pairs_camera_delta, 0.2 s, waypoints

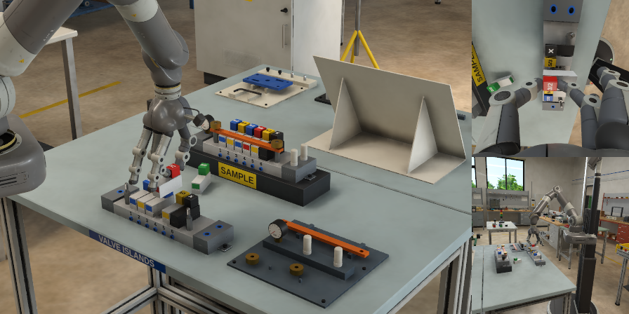R -149 21 1846, 2 91 42, -65 33 -69, 22, tips 0 -24 175, 30 95 176, 0 21 178, -30 96 176. Base. Camera 938, -2 -91 -42

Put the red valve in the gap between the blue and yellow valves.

position x=+1 y=+2 z=+1 rotation rx=-1.5 ry=-0.5 rz=+1.3 grip=-15 thumb thumb_x=+0 thumb_y=+16 thumb_z=-6 index index_x=+0 index_y=+0 index_z=+0 middle middle_x=+0 middle_y=-26 middle_z=-12 ring ring_x=+0 ring_y=+0 ring_z=+0 | base forward=+0 left=+0 turn_left=+0.0
